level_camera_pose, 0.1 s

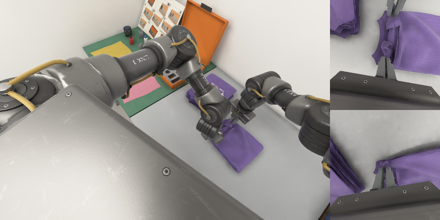R 355 677 344, 1 100 0, 54 -1 -84, 7. L 238 674 267, 36 91 21, 50 0 -86, 2. Base. Camera 716, 0 86 52, 100 0 0
R589669336501600500554499416007 L559668317536591521550500414002 B500500500

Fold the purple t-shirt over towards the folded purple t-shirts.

R589669336501600500554500416047 L559668317536591521550500414042
